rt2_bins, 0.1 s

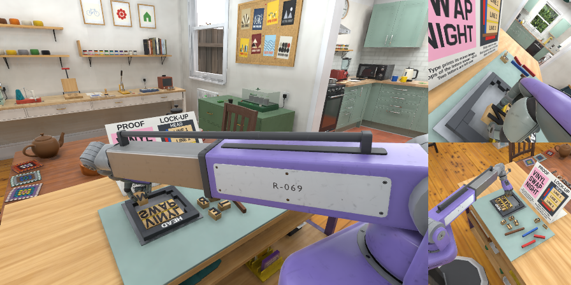R 665 337 70, 1 -1 -100, 21 -98 2, 9, tips 15 26 121, 15 67 123, 7 33 73, -8 29 67, -17 31 59. Base. Camera -33 394 550, 83 -41 -38, -43 -90 1

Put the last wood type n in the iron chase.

0 127 130 128 129 128 127 255 128 128 128 128 128 128 128 128 128 128 128 128 128 128 128 128 128 128
